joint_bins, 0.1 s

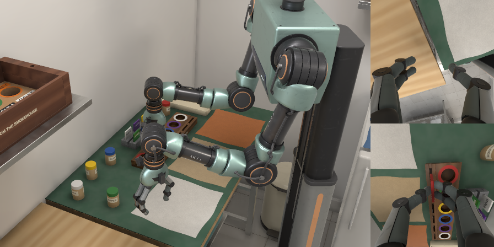R joints 8 -10 93 -10 -101 26, 458 -180 117, -1 0 -100, 89 -45 -1, 1, tips 0 -9 145, 12 9 146, -12 9 146. L joints 8 -3 105 -3 -113 37, 449 225 178, 0 0 -100, -80 -61 0, 66, tips 0 42 146, 12 -41 146, -12 -41 146. Torso joints 901. Base. Camera 410 1232 1106, -4 -84 -54, -100 4 2

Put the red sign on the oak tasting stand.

127 128 124 129 133 129 0 128 128 128 128 128 128 128 128 128 128 128 128 128 128 128 134 128 128 128 128 128 128 128 128 128 128 128 128 128
